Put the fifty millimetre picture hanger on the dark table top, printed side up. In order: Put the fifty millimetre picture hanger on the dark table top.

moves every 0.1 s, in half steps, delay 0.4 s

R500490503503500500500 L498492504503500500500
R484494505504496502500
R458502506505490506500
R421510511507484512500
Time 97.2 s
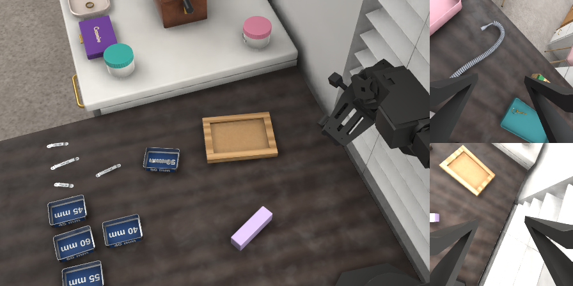C554 R551675388490587547558466574066 L298689329488587548553465577066

R389520515506476518500
R367528516504472522500
R356530517503470525500
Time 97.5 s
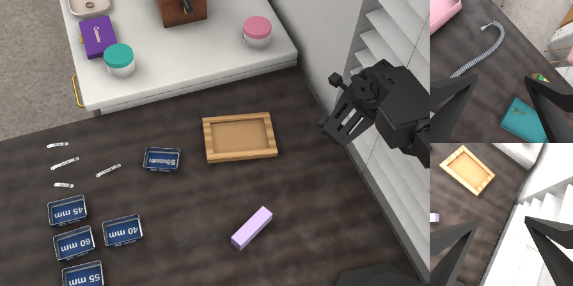C554 R551675388490587547558466574066 L298689329488587548553465577066

R351532517503468525500
R350532519502468526490
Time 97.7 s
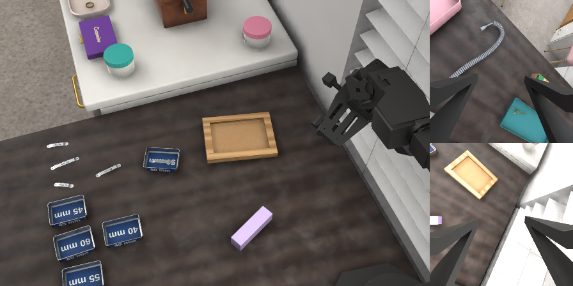C554 R547676389486586548556466576066 L298689329488587548553464577066

R350532519499468526500
R350534519497468527482
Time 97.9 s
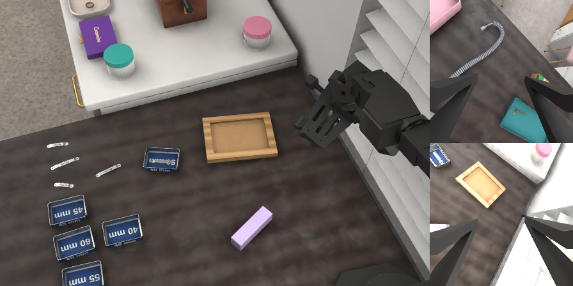C554 R538678390479585548552468579066 L298689329488587548553464577066

R353538519493468528500
R355544519490468527489
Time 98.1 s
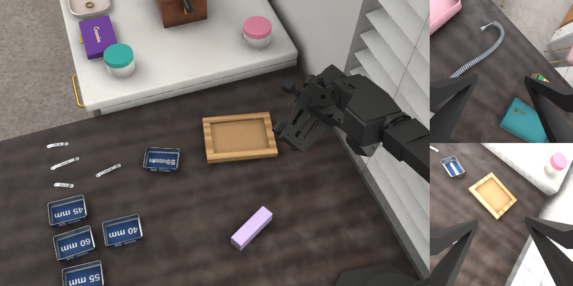C554 R527681391469584546547472583066 L298689329488587548553464577066

R363552519487468527500
R367560518486470525500
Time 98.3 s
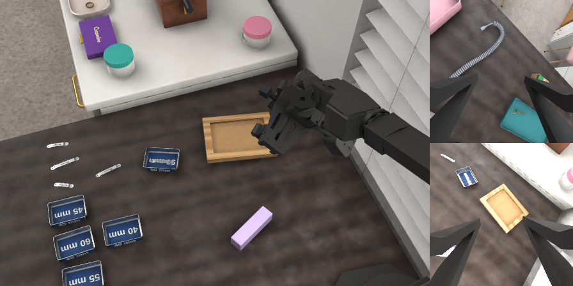C554 R516684392460582542541475588056 L298689329488587548553464577066

R380566516484472522500
R398570513483472520500
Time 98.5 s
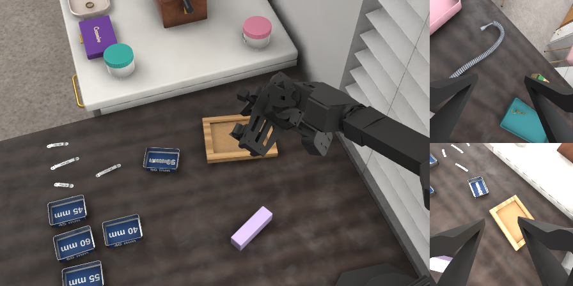C554 R505688393452580536534479592046 L298689329488587548553464577066

R422566512485476516500
R447554512488482514500
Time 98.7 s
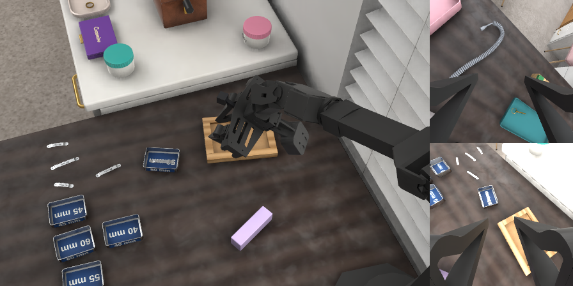C554 R495693394444578529526484595036 L298689329488587548553464577066

R468536511492490509500
hold
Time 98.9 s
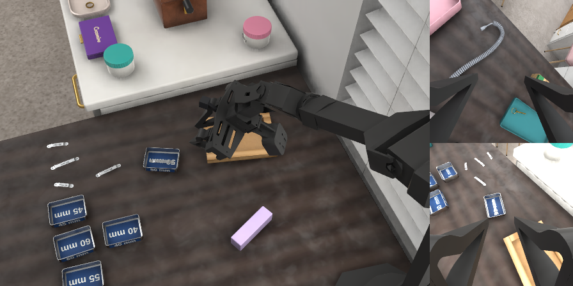C554 R485698395438575521519489598036 L298689329488587548553464577066

R490498510499498506500
hold
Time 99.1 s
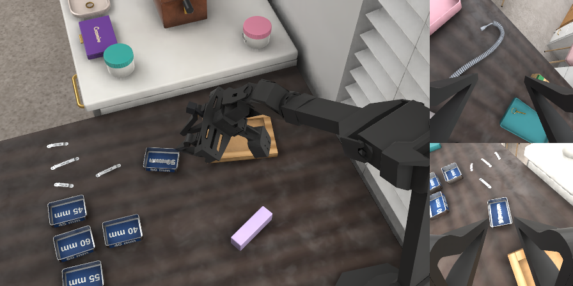C554 R479705395433574512512495599036 L298689329488587548553464577066

hold
hold
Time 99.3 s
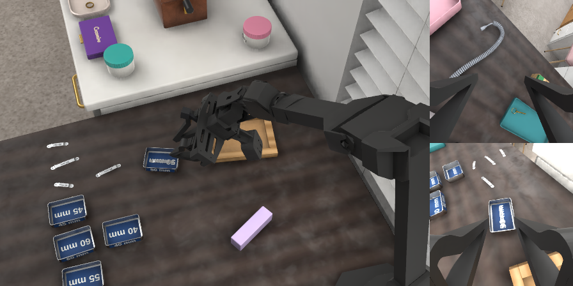C554 R476709395431572507508498600036 L298689329488587548553464577066

R473496507506496498481
R455504506511492495500
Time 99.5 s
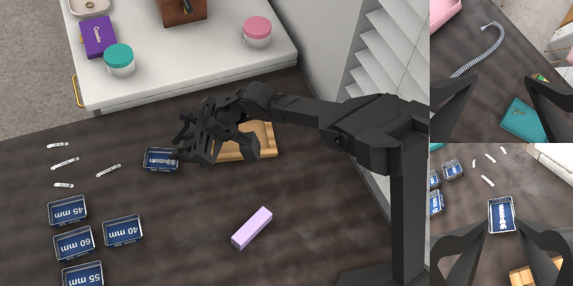C554 R476711395431572506508499600036 L298689329488587548553464577066

R442512505513488491500
R445518503516488491500
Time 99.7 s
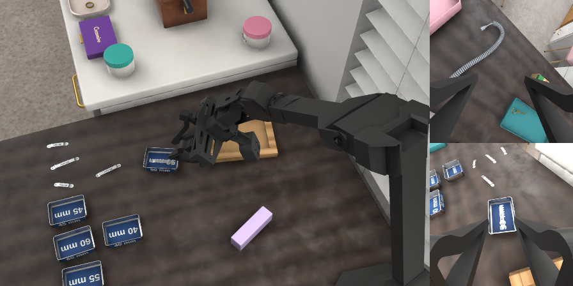C554 R475711396431572505507500600036 L298689329488587548553464577066

R462526503511492495500
R480532503508496497500
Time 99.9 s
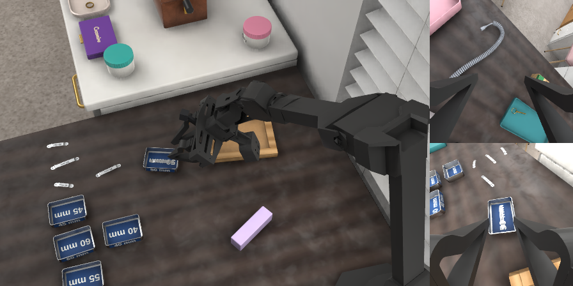C554 R475711396431572505507499600030 L298689329488587548553464577066

R490530503
R494522505
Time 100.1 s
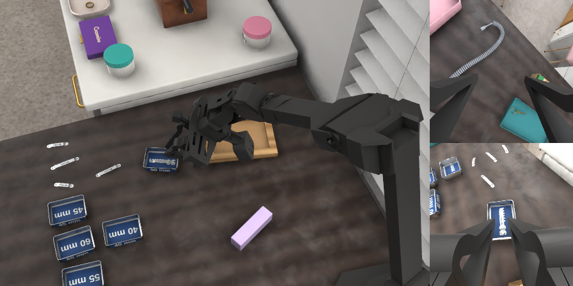C554 R473712396432573505505498600018 L298689329488587548553464577066

R494512505
hold
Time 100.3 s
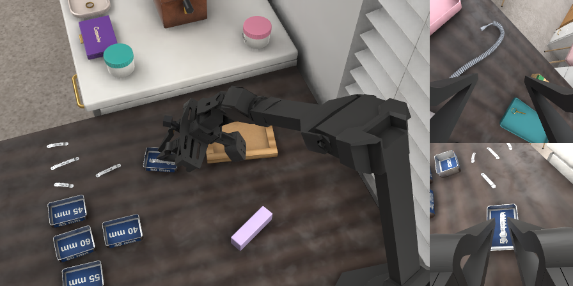C554 R468715395435575505501494600017 L298689329488587548553464577066

hold
hold
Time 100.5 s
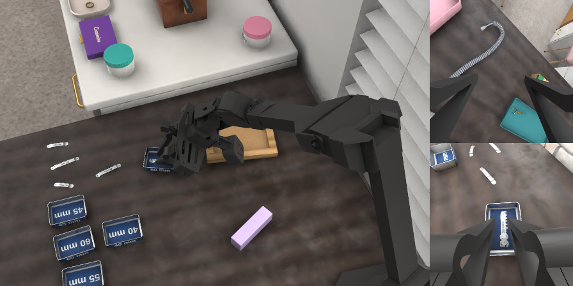C554 R468718395435576505500493600017 L298689329488587548553464577066

R497504500500500500483
hold
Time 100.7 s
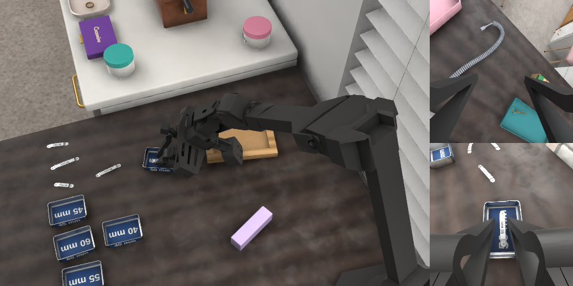C554 R467720395435576506500493600017 L298689329488587548553464577066

hold
hold
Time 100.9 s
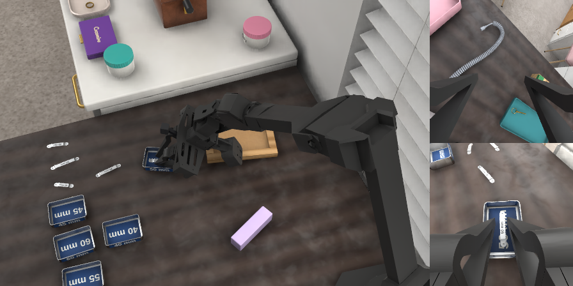C554 R467720396435575506500492600017 L298689329488587548553464577066

R496480501503500500500
R492440506505500504500
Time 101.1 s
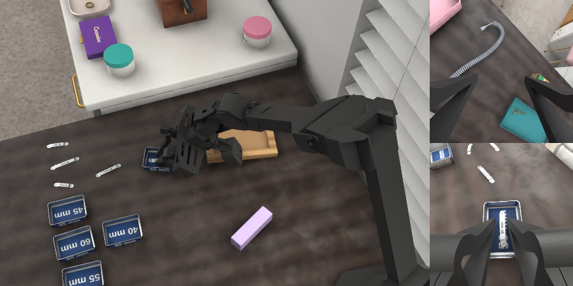C554 R467720396435575506501492600012 L298689329488587548553464577066

R490412503508500504500
R491392494509498506500
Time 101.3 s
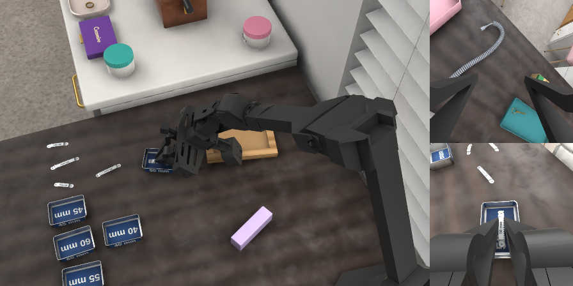C554 R467720396434575506501492600007 L298689329488587548553464577066

R488388491
hold
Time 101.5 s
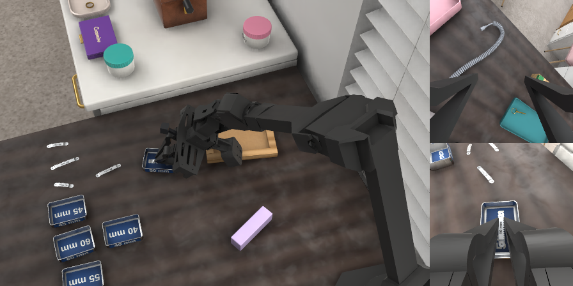C554 R467720396435575506501493600007 L298689329488587548553464577066

R492436496508498507500
hold
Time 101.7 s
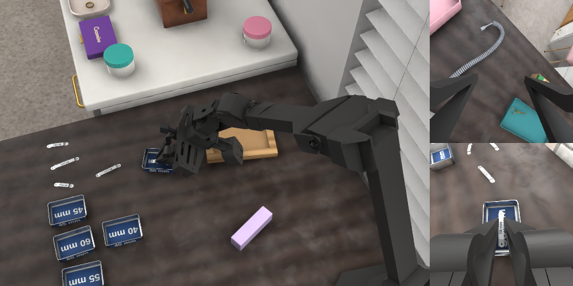C554 R468718395436577506502494600007 L298689329488587548553464577066

hold
R493460473
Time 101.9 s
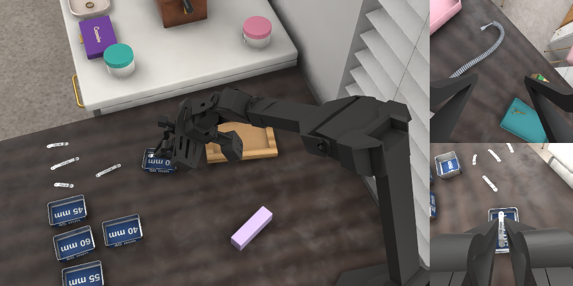C554 R467713395435576506501493600007 L298689329488587548553464577066

R491462444
R488472417505500506500
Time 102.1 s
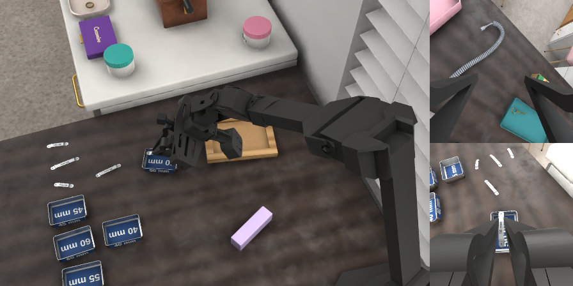C554 R467710394435576507501492600007 L298689329488587548553464577066

R487486405504500505500
R491518420501500502500
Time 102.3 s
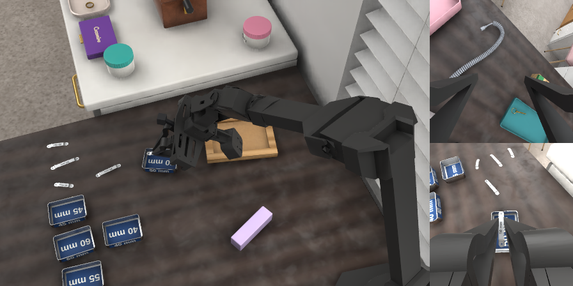C554 R467710394435576507501492600007 L298689329488587548553464577066

R495546442500500500500
R496548468
